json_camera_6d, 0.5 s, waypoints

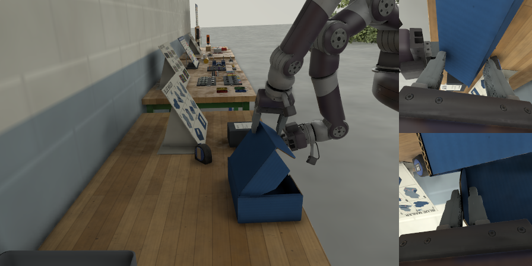R 207 40 997, -95 27 15, -6 31 -95, 16. L 199 -14 925, -8 74 66, -100 -7 -4, 64. Base. Camera 505, -4 -94 -34
{"right": {"position": [0.207, 0.040, 0.997], "rotation": [0.300, 0.912, 0.281, -0.057, 0.311, -0.949], "gripper": 0.016}, "left": {"position": [0.199, -0.014, 0.925], "rotation": [-0.013, 0.666, -0.746, -0.997, -0.068, -0.043], "gripper": 0.064}, "base": [0.000, 0.000, 0.000]}

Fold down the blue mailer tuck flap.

{"right": {"position": [0.236, 0.041, 1.002], "rotation": [0.304, 0.898, 0.318, -0.004, 0.335, -0.942], "gripper": 0.016}, "left": {"position": [0.198, -0.013, 0.925], "rotation": [-0.015, 0.665, -0.747, -0.996, -0.072, -0.044], "gripper": 0.064}, "base": [0.000, 0.000, 0.000]}
